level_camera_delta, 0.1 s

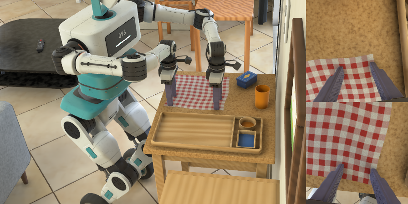R -30 1111 1566, 0 100 0, -26 0 -97, 60. L 166 1111 1511, 0 100 0, -26 0 -97, 60. Base. Camera 1125, -6 58 81, 99 10 0

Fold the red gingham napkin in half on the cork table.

R499502494500500500490 L499502496500500500490 B500500500
